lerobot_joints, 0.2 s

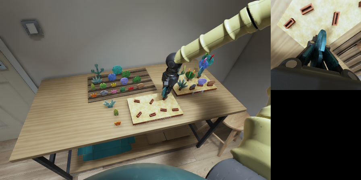R joints 142 45 7 117 -68 -42 -78, 615 -413 89, 0 1 -100, 91 41 0, 4. Torso joints 650. Base. Camera 127 -28 701, 66 -23 -71, -33 -94 0
{"j1.pos": 141.8, "j2.pos": 44.6, "j3.pos": 6.9, "j4.pos": 117.3, "j5.pos": -68.0, "j6.pos": -41.9, "j7.pos": -78.0, "grip.pos": 4, "t1.pos": 650.5, "forward.pos": 0.0, "left.pos": 0.0, "turn_left.pos": 0.0}

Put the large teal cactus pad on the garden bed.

{"j1.pos": 141.1, "j2.pos": 44.3, "j3.pos": 6.9, "j4.pos": 117.2, "j5.pos": -68.5, "j6.pos": -41.2, "j7.pos": -77.6, "grip.pos": 0, "t1.pos": 650.4, "forward.pos": 0.1, "left.pos": 0.0, "turn_left.pos": 0.0}
